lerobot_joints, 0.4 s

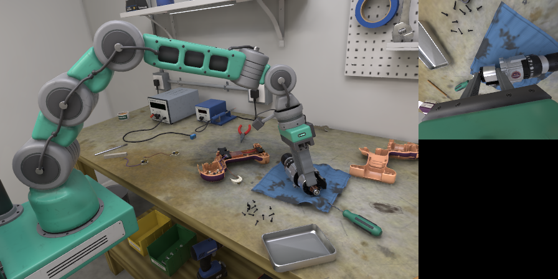R joints 34 34 7 74 21 53 -11, 517 -415 61, 2 -28 -96, 66 72 -20, 43. Torso joints 518. Camera -75 -694 466, 63 67 -40, 69 -72 -11
{"j1.pos": 34.3, "j2.pos": 33.9, "j3.pos": 6.9, "j4.pos": 74.0, "j5.pos": 21.3, "j6.pos": 52.6, "j7.pos": -11.2, "grip.pos": 39, "t1.pos": 518.3}

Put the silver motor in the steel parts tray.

{"j1.pos": 39.1, "j2.pos": 32.6, "j3.pos": 7.7, "j4.pos": 75.1, "j5.pos": 10.7, "j6.pos": 52.1, "j7.pos": -7.4, "grip.pos": 36, "t1.pos": 518.1}
